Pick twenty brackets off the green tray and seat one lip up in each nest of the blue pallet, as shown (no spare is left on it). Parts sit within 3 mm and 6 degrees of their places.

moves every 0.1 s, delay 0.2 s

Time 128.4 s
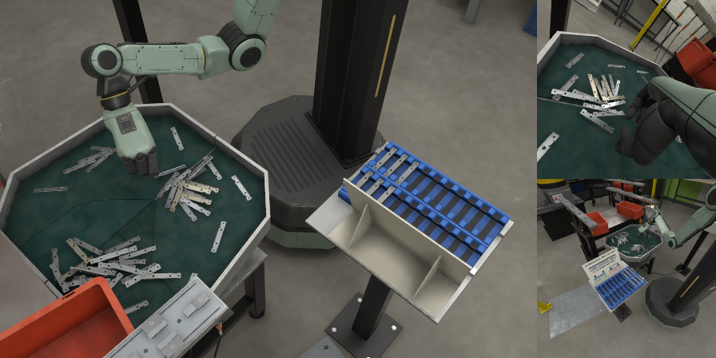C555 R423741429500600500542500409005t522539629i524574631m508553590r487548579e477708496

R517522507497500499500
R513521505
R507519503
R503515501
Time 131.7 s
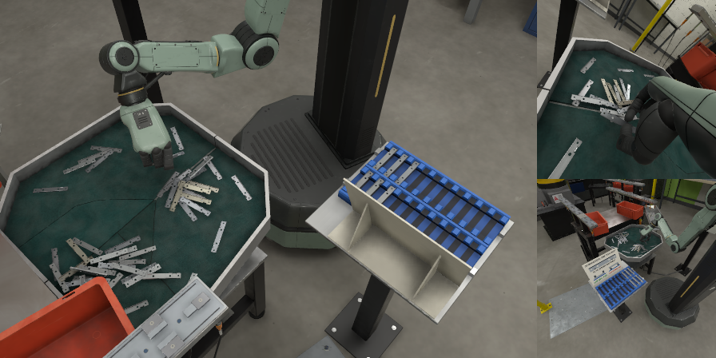C555 R431745438501600497542497409000t522542629i524568631m508554576r487552567e486712503

R502519511
R500515503500500500500
R500510500
R500507500t501505498i501496498
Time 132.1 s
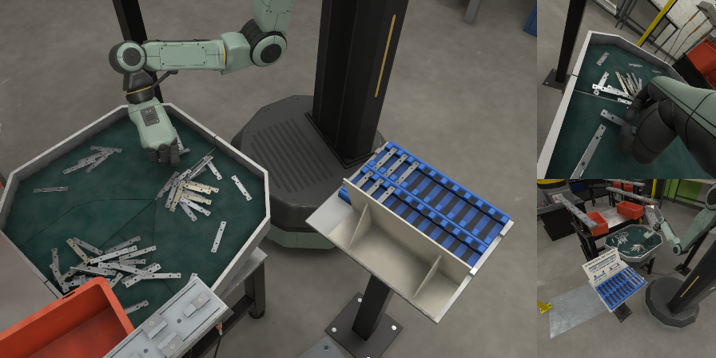C555 R432752443501600497542496409000t522542629i525569631m508554576r487552567e490713506

Rt500502499i500498499
Rt500499500i499500500
Ri500501500
Rt500498500
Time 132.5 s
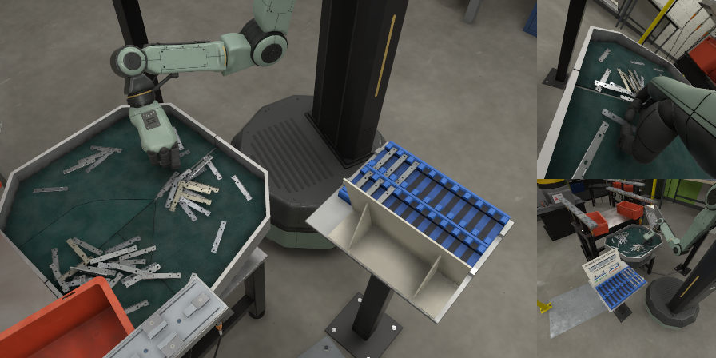C555 R432755443501600497542496409000t522543629i525569631m508554576r487552567e490713507

Rt500498500i500502500
Rt500496500i499504500
Rt500495500i499507500m500499504r500498503
Rt500495500i499507500m500500507r500497507
